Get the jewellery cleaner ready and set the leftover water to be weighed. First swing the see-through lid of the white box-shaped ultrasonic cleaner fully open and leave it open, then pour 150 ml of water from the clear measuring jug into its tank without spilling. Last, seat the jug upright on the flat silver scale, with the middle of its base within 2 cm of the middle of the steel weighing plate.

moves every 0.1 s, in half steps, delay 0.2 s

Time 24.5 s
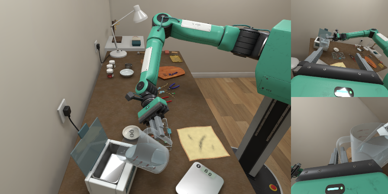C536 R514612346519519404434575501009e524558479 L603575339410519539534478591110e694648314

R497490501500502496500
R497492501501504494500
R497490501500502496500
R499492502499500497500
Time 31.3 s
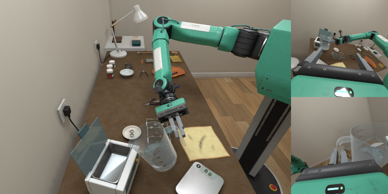C536 R533613348520525405408539491009e525563486 L603575339410519539534478591110e694648314

R573518506493476528500
R576526505492474525500e492506476
R582532502492472521500e489504465
R588540500493472519500
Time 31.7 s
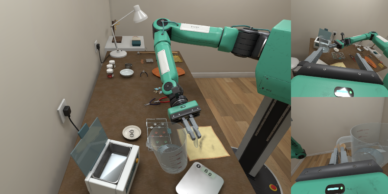C536 R548616349530526408405519474009e525565485 L603575339410519539534478591110e694648314

R587546497491470518500
R584552498490470515500e488526440
R563554496492478512500e492530446
R542556497495486509500e495536461
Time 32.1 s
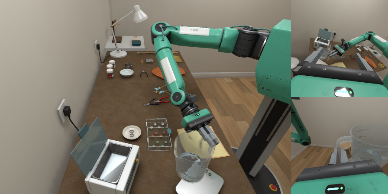C536 R564624349544526414410505456009e522569476 L603575339410519539534478591110e694648314

R525556499497492505500e498540472
R513552500e500538482
R506544501498500504500
R502528501
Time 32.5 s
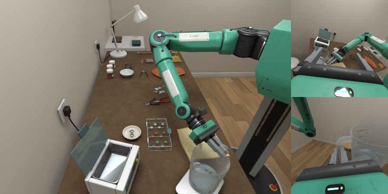C536 R576638348555525421418497442009e521576467 L603575339410519539534478591110e694648314

R504512502
hold
hold
hold
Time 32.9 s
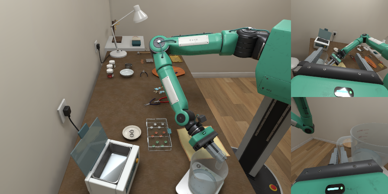C536 R577646348555526421419497442009e521581466 L603575339410519539534478591110e694648314

R500500500496500503500
R499504502497500505500
R501506503
R501508503498500504500
